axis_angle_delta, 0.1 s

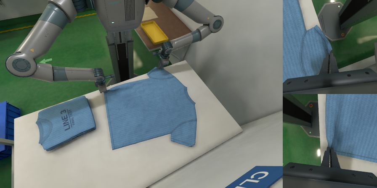R 334 -232 27, -14 1 -99, 99 -4 -14, 4. L 226 282 28, -14 0 -99, -99 4 14, 4. Base. Camera 904 -156 921, -45 19 -87, 31 95 5

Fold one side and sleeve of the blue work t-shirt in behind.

right position: -1.2 0.1 0.0; rotation: 0.14 0.99 0.00 1.6; gripper: 0.2
left position: -1.3 0.0 0.0; rotation: 0.03 1.00 0.00 1.9; gripper: 0.0
base: 0.0 0.0 0.0
